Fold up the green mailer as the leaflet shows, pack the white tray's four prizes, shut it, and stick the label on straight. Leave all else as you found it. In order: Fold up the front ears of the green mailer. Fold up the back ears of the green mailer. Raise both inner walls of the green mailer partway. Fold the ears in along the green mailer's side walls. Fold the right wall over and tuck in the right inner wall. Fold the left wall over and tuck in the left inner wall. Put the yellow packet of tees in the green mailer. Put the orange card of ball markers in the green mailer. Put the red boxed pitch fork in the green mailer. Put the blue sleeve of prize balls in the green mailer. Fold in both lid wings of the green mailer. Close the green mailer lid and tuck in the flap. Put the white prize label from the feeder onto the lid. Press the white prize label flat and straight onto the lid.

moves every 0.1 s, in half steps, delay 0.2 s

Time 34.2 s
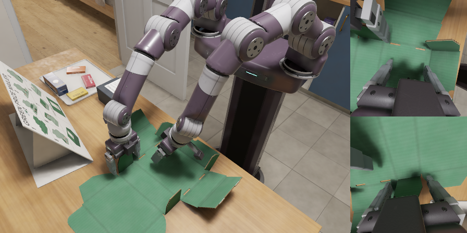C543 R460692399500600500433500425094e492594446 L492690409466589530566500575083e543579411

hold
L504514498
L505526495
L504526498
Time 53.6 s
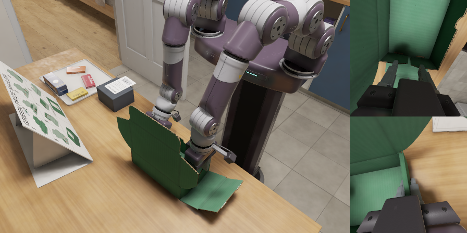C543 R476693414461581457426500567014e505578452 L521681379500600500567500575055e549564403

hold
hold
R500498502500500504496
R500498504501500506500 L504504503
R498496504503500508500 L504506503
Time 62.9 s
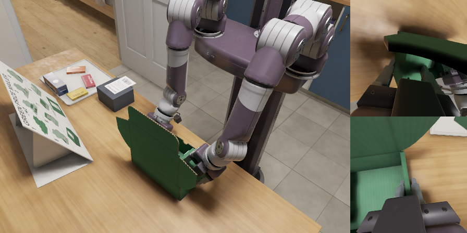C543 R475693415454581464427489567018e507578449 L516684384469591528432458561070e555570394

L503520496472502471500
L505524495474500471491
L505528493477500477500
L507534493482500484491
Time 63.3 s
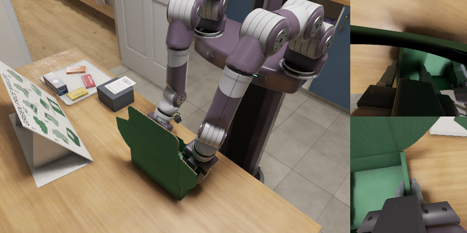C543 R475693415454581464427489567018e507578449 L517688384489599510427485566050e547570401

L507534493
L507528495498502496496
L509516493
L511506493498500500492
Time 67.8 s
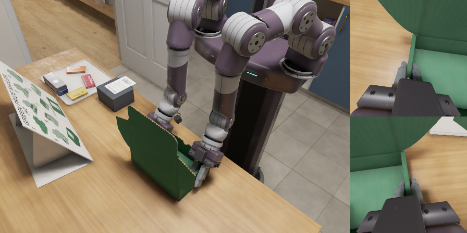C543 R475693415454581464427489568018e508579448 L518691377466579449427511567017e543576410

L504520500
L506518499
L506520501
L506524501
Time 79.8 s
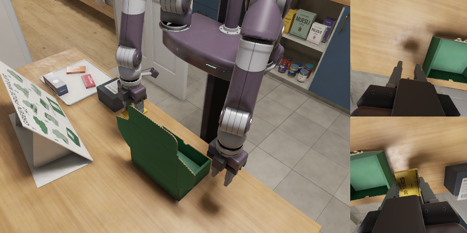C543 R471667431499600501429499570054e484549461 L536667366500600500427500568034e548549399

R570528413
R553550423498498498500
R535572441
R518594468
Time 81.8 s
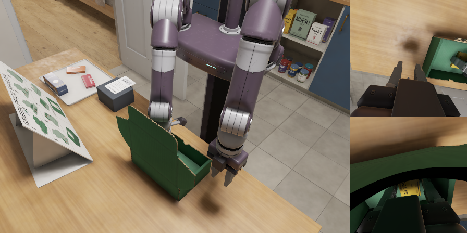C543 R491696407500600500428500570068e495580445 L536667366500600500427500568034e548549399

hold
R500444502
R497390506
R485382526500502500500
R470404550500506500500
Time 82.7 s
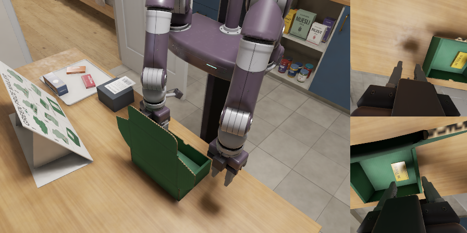C543 R482670419500600499432500573068e488553458 L537667366500600500427500568034e548549399

R420486608502512500500
R418490607502512502500
R416492607502512502500
R414494607502514502500
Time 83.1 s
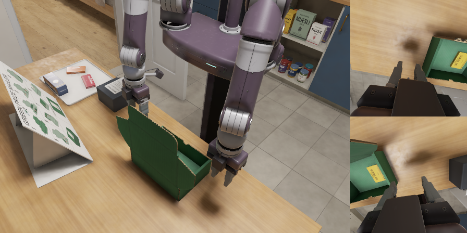C543 R465667442500600499439501579068e475545469 L536667366500600500427500568034e549549399

R414496607502514500500
R414498605502512500500
R416498605502512502500
R416500605502512502500
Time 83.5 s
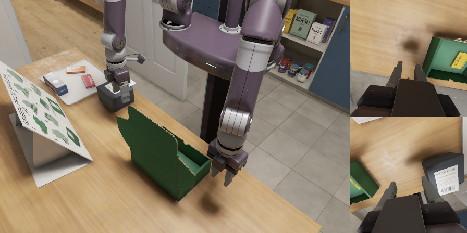C543 R447666464501600499446501584068e460543483 L536667366500600500427500568034e549549399

R418502607502512502500
R418502609502512502500
R418504607502512502500
R418508607502512502500
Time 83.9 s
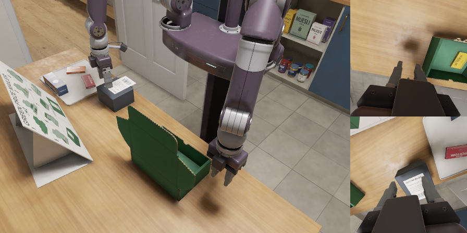C543 R428666486501600499454501589068e449544499 L536667366500600500427500568034e549549399

R418514607502512502500
R420518606502512502500
R418522605502514502500
R418524605502514502500
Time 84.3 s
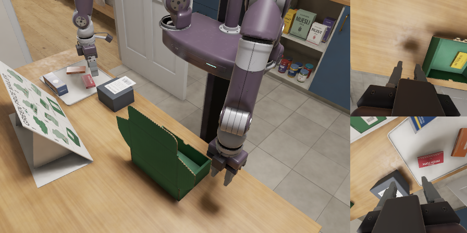C543 R411669508501600499462501592068e439550515 L536667367500600500427500568034e549549399

R418528603502512504500
R417534601502512504500
R417538599502512502500
R422536590502512502500
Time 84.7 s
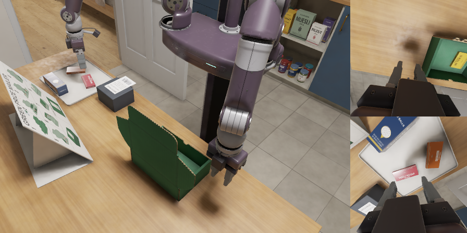C543 R393675530501600499471501596068e431562529 L536667367500600500427500568034e549549399

R454522556
R485506522
hold
hold
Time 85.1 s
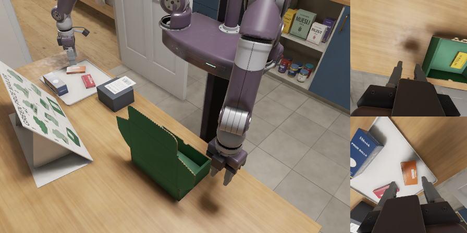C543 R380681545501600499477501597068e427574536 L536667367500600499427501568034e549549399

hold
hold
hold
hold
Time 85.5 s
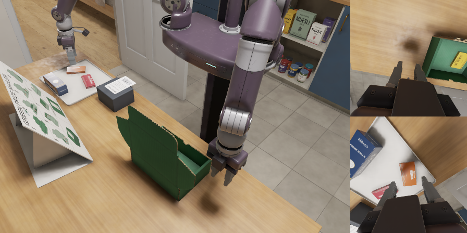C543 R380681545500600500477500597068e427574536 L536667367500600500427500568034e549549399

hold
hold
hold
R504498500
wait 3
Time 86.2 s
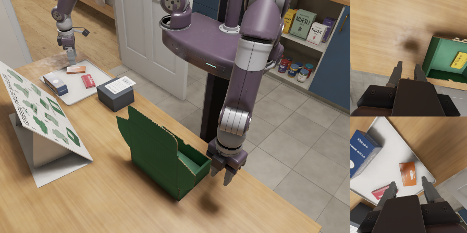C543 R380681545500600500477500597068e427574536 L536667367500600500427500568034e549549399

R504530500500506500508
R504562500500512500500
R504566500500510500500
R502550500
R502530500
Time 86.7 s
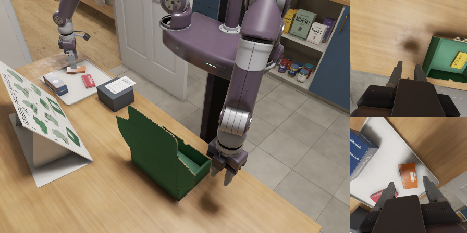C543 R380690545501600500483500598076e426582537 L536667367500600500427500568034e549549399

R504514500
R504504500
hold
hold
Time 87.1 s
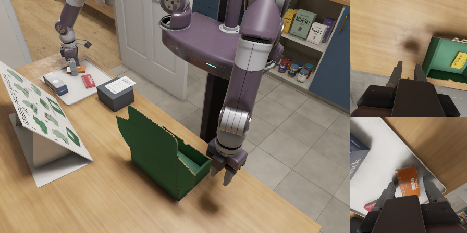C543 R380696545500600500483500599076e425586537 L536667367500600500427500568034e549549399

R502498500500500502464
hold
R502496502500500500500
hold
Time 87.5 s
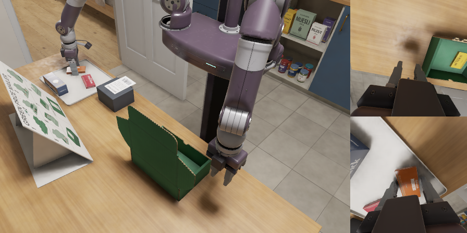C543 R380696545500600500483500599049e425586537 L536667367500600500427500568034e549549399

hold
hold
R514452484500498500500
R530408466500494500500
R548398444500490500500
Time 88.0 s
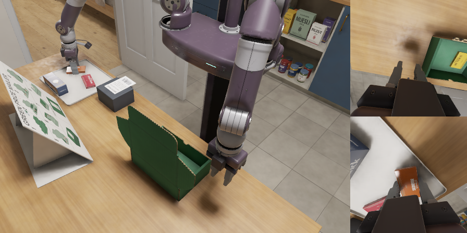C543 R381695545500600500483500599049e426582536 L536667367500600500427500568034e549549399

R564418428500488498500
R570434415500488498500
R574448409498488496500
R575460406498486496500
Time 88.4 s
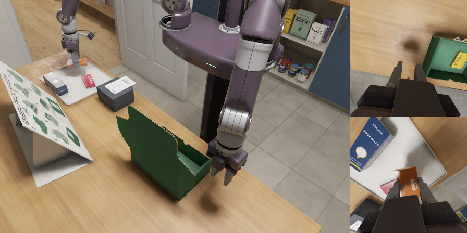C543 R391676532499600501476499597049e433560526 L536667367500600500427500568034e549549399

R577470404500486498500
R581480402500488498500
R583486401498488498500
R581492404498488498500
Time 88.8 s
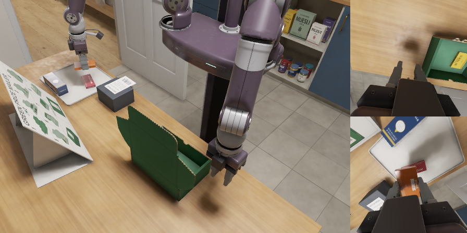C543 R407669511499600501467499594049e441549513 L536667367500600500427500568034e548549399

R583496403498488498500
R583498405498486498500
R583498405498486500500
R587500405498488500500
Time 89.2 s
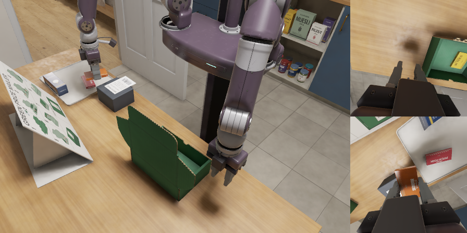C543 R424668490499600501459499591049e449545497 L536667367500600500427500568034e549549399

R588500407498488498500
R588498409498486498500
R588498409498486498500
R588498407498488498500
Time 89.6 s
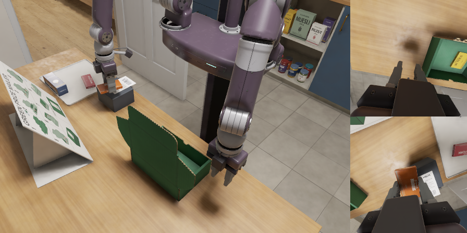C543 R442668469499600501450499587049e461545482 L536667366500600500427500568034e549549399

R586498407498488498500
R586500407498488498500
R586500407498486498500
R583500403498486498500
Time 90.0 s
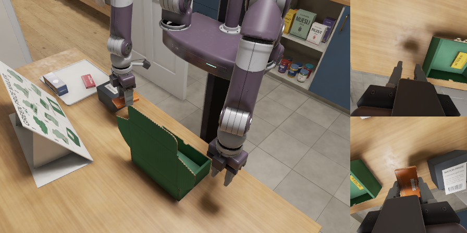C543 R461668449499600501442498582049e476546469 L536667366500600500427500568034e549549399

R579504404498488496500
R575508400498488498500
R572516399498488498500
R565530402498488498500
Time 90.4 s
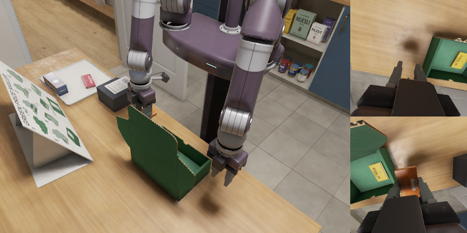C543 R478669428499600501435499576049e488552459 L536667366500600500427500568034e549549399

R552548411498488498500
R530580446
R512604480
R502580500
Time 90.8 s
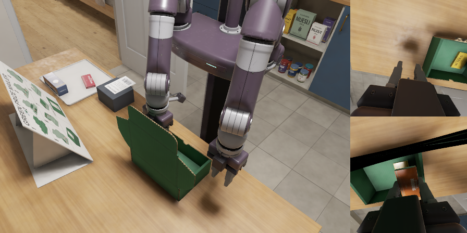C543 R490677408499600502429499570049e495568449 L537667366500600500427500568034e548549400

R500540504
R500514502
R500508502498500500515
R500502502
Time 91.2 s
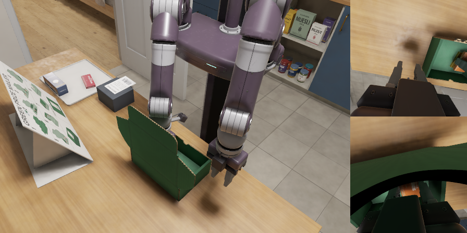C543 R491692407500600501429500570049e495577446 L536667366500600500427500568034e549549400

hold
hold
hold
hold
hold
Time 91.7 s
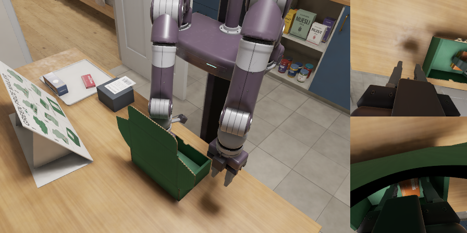C543 R491693407500600500429500570064e495578446 L536667366500600500427500568034e548549400

hold
R498500504
hold
R498498504
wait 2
R500444502
R499392508500502500500
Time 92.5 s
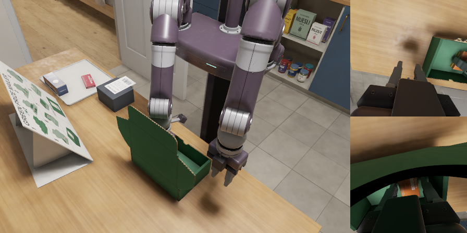C543 R491693407500600500429500570064e495578446 L536667366500600500427500568034e548549400

R490388535500514500500
R476414571502526500500
R459446598502536500500
R445466609502544500500
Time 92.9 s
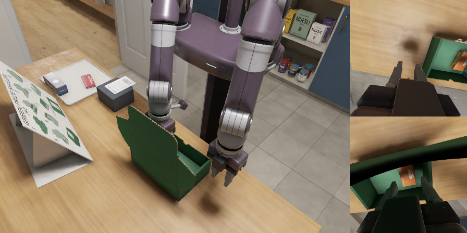C543 R489674412500600499434500575064e493558454 L537667366500600500427500568034e549549399

R435480613502548500500
R427486612502548500500
R420488608502548500500
R418490605502548502500
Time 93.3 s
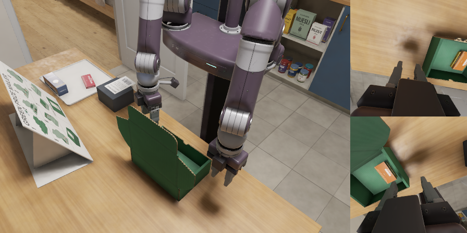C543 R477667435500600499461501592064e484547466 L536667366500600500427500568034e549549399

R414492603502548502500
R411494601502548502500
R409494598502548502500
R409494598502548502500
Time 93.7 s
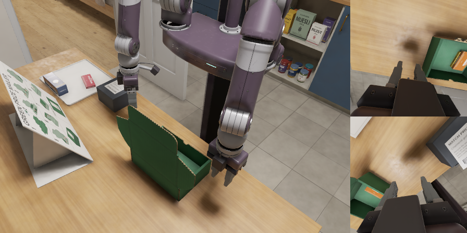C543 R459666456500600499496501600064e470543478 L536667366500600500427500568034e549549399

R409494600502548502500
R411496599502548502500
R411500601502550502500
R413506599502548502500
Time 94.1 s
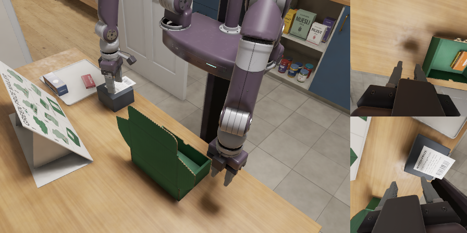C543 R439665477500600499531501595064e457542493 L536667366500600500427500568034e549549399

R415514601502548502500
R417524601502548502500
R419534598504548502500
R419544596504548502500
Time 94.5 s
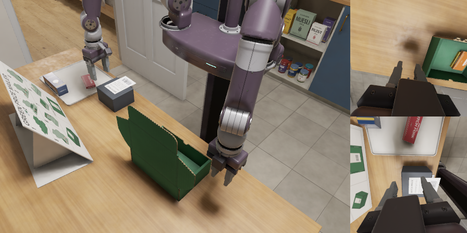C543 R420667498501600499563501578064e445547508 L536667367500600500427500568034e549549399

R422554592502548502500
R432558585502544502500
R458538553502528504500
R486514520
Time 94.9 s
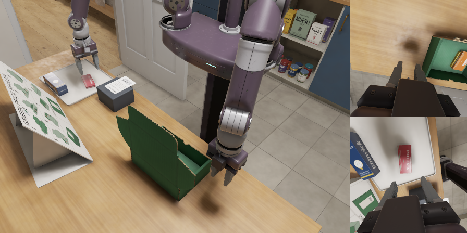C543 R403678518501600499586499551064e434561521 L536667367500600500427500568034e549549399

hold
hold
hold
R500498502500500500500
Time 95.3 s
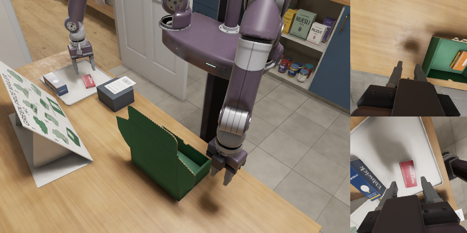C543 R400681522500600500590500544064e433563522 L536667367500600500427500568034e549549399

hold
hold
hold
hold
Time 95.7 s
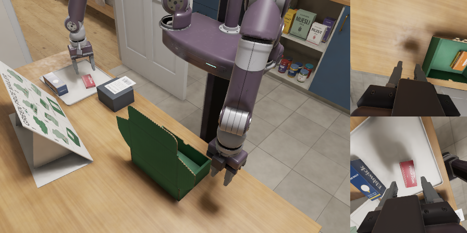C543 R400681522500600500590500544064e433563522 L536667367500600500427500568034e549549399

hold
hold
R504498500
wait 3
R506532501500500500507
R510562501500498500500
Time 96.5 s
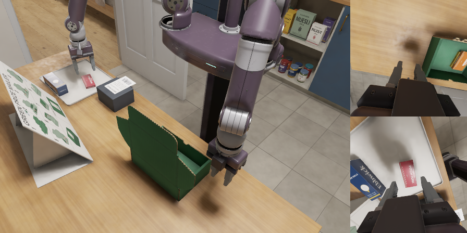C543 R400681522500600500590500544064e433562522 L536667367500600500427500568034e549549399

R508566499
R504550500
R502530502
R502514502
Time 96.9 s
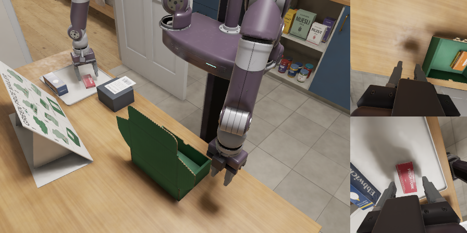C543 R401693522501600500589499545071e430573522 L536667367500600500427500568034e549549399

R502504500
R502500500
hold
R502498502500500500464
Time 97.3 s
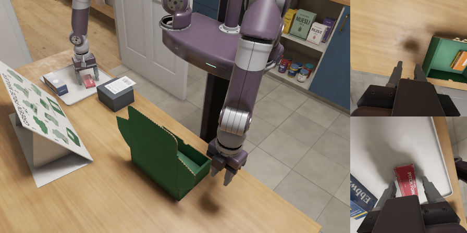C543 R401696522500600500589500545071e429575522 L536667367500600500427500568034e549549399

hold
hold
R502498500
hold
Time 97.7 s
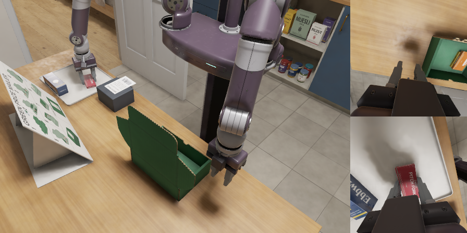C543 R401696522500600500589499545044e429575522 L536667367500600500427500568034e549549399

hold
R509448491500492500500
R518398480500480500500
R531384460500468500500
R547398442500462498500
R558416427500458498500
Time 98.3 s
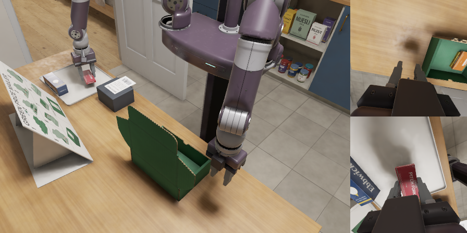C543 R403682519499600501584500554044e435559519 L536667367500600500427501568034e549549399

R565434418498456498500
R572452411498456496500
R575466406500456496500
R581480406500456498500
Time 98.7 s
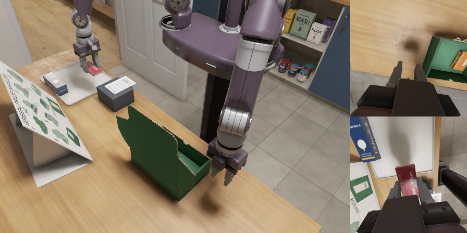C543 R415666503499600501564500577044e447545507 L536667367500600500427500568034e548549399

R583490405498456498500
R585498405498456498500
R586502407498456498500
R588506409498456498500
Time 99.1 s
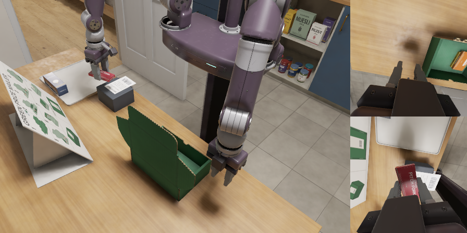C543 R432662482499600501535499594044e458541493 L536667366500600500427500568034e549549399

R588508409498456498500
R588508409498456496500
R588510411498456496500
R586510409498456498500
